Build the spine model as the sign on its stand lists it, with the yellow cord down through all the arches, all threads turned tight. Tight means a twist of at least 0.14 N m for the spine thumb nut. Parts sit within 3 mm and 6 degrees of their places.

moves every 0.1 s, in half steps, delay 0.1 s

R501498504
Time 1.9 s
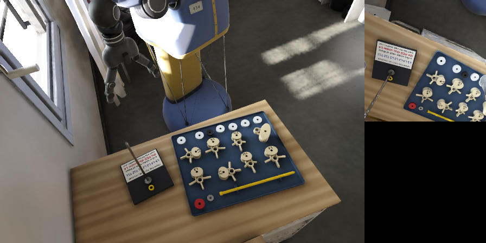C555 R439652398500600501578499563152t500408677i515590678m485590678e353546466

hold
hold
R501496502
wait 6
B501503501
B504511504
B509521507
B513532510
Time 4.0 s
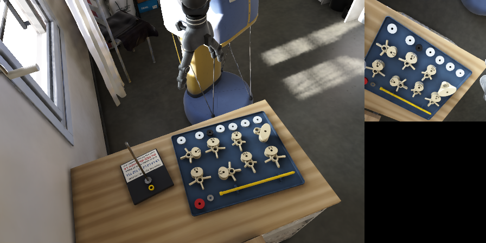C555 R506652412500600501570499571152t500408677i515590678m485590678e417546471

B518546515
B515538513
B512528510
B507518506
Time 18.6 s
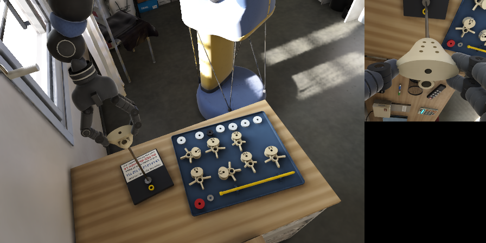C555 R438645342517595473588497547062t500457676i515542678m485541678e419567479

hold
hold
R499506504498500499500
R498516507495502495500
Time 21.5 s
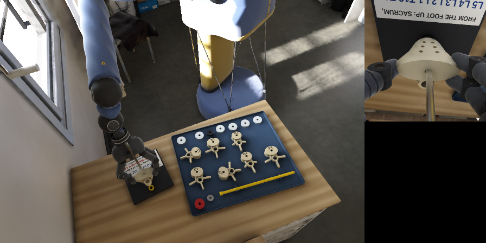C555 R439716343518594472588497547062t500457676i515542678m485540678e407599472

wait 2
Rt500509499i500490498m500492498
Rt500503500i500496500m500497500
Rt500499500i500501500m500501500
Rt500498500i500502500m500502500
Rt500497500i500503500m500503500
Rt500496500i500504500m500504500
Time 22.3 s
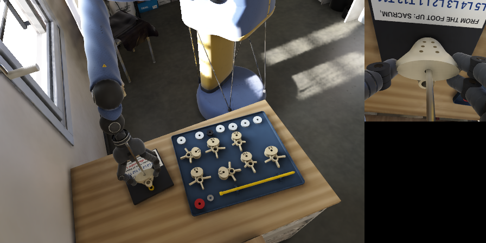C555 R438717343518594472588497547066t500455676i515545678m485542678e407599471

Rt500495500i500506500m500508500
hold
Ri500501500m500504500
Rm500501500
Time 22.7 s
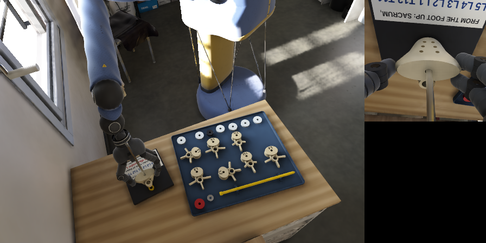C555 R438717343518594472588497547077t500450676i515550678m485549678e407599471

R501496502
R500484506
R497472513e497500505
R489470528e493494519
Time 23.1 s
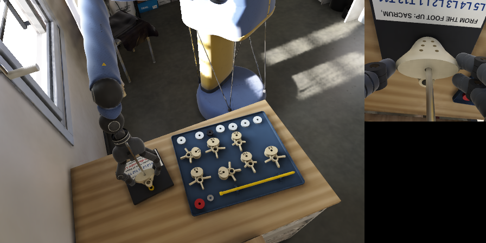C555 R438715344518594472588497547077t500450676i515549678m485549678e407598473

R479476545e488490532
R471480560e484486546
R473484566502500499500t500504500i500496500m500496500e485484550
R494490562504502501500t500512500i500488500m500488500e491488536
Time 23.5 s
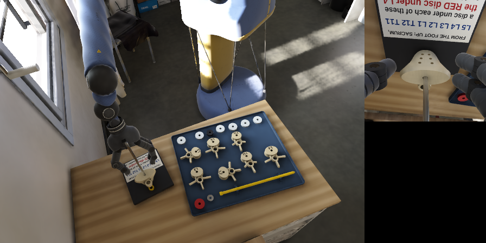C555 R433711355518594472588497547076t500450676i515548678m485549678e403593485

R523498554505506505500t500512500i500488500m500488500
R553504550508508506500t500512500i500488500m500488500
R575506548512510505500t500512500i500488500m500488500
R586508549514512506500t500512500i500488500m500488500
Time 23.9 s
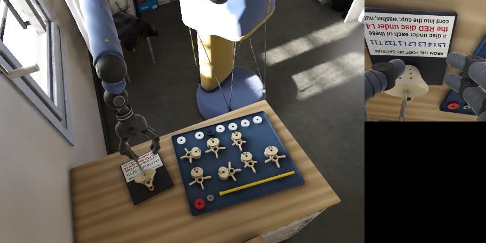C555 R443712367513596477591498541046t500465677i515534678m485534678e403591488

R591510550514512506500t500512500i500488500m500487500e511504464
R591510550514512505500t500502500i500499500m500498500e512510459
R589508550514512505500t500506498i500495499m500495498e514510455
R589508550514514505500t500501500i500499500m500498500e517512450
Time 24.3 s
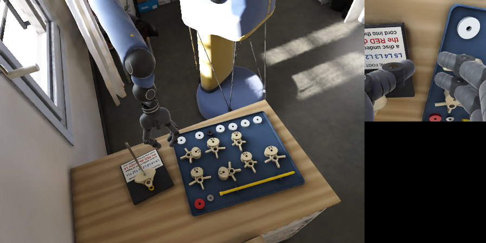C555 R462714378506599485595499532028t500474676i515526678m485525678e406591481

R591508550514514505500t500506499i500495499m500494499e520516445
R586510549514512505500t500509497i500493498m500492498e521520442
R582510548514510505500t500500501i500500501m500499500e521522442
R571506540513510503500t500503500i500497500m500498500
